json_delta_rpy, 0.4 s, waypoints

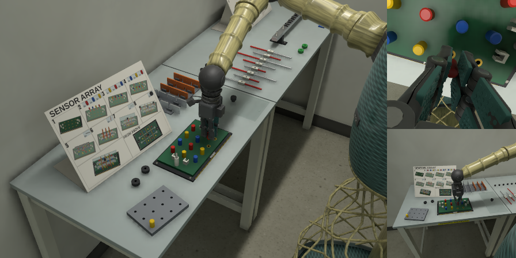R 652 -104 84, 0 1 -100, -36 -93 -1, 11. Camera 549 1049 1058, 11 -76 -64, -99 -15 1

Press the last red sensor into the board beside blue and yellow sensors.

{"arm": {"position": {"x": -0.7, "y": 0.1, "z": -3.4}, "rotation": {"roll": -0.1, "pitch": 0.0, "yaw": 0.2}, "grip": 0.00}}
